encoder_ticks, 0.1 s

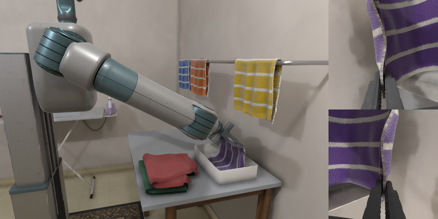R joints 62 13 -90 77 12 -63 -5, 811 -19 963, 78 1 -63, 63 0 78, 8. L joints 52 27 -73 85 10 -60 -20, 810 150 962, 77 1 -63, -63 0 -77, 8. Torso joints 891. Base. Camera 214 -854 1392, 23 94 -24, 97 -24 0
2754,2200,1024,2919,2185,1326,1990,8,2639,2350,1220,3012,2159,1363,1817,8,891,0,0,2048

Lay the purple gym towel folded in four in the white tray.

2754,2193,1024,2899,2190,1339,1984,4,2641,2344,1219,2993,2164,1372,1812,7,891,0,0,2048
